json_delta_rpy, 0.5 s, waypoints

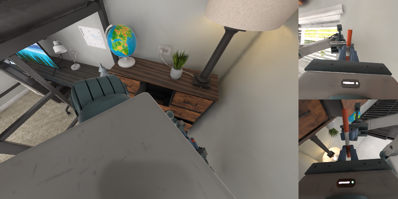R 405 39 950, 11 91 40, -99 5 16, 12. L 399 62 918, 17 -88 -44, 98 21 -4, 12. Camera 91 61 1640, 31 48 -82, 84 -54 0

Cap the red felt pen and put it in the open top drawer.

{"right": {"position": {"x": 0.2, "y": -1.7, "z": 3.3}, "rotation": {"roll": -0.5, "pitch": 0.1, "yaw": 0.0}, "grip": 0.00}, "left": {"position": {"x": 0.3, "y": -0.3, "z": -0.3}, "rotation": {"roll": -0.3, "pitch": -0.1, "yaw": 0.1}, "grip": 0.00}}
